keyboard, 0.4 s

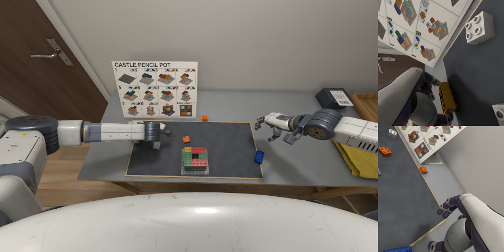R 329 556 313, 0 100 0, -51 0 86, 55, tips 14 12 125, 24 81 126, 6 82 125, -10 40 66, -22 39 59. L -278 661 353, -57 80 -18, 30 0 -95, 38, tips 15 -17 124, 15 -95 127, 6 -43 74, -10 -40 66, -21 -39 59. Base. Head -1 58. Camera 698, 0 85 53, 100 0 0

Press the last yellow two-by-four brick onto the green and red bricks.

L> d6 r9 s1 i6 l20 x2 thumb 0 -1 0 middle 1 0 0 little 0 0 1
